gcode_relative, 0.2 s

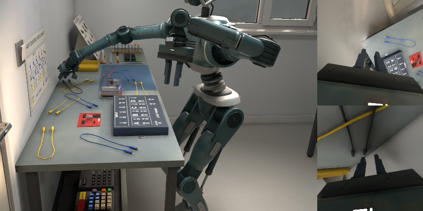R 636 -587 38, 32 -62 -71, 89 45 2, 26. L 381 431 294, 14 10 -99, 58 -82 -1, 26. Base. Camera 835 1423 628, -36 -86 -36, -93 37 4

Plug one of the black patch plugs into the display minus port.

T1 G91 G1 X-7.1 Y-1.4 Z0.0 A-0.1 B0.5 C-4.0 S25.7
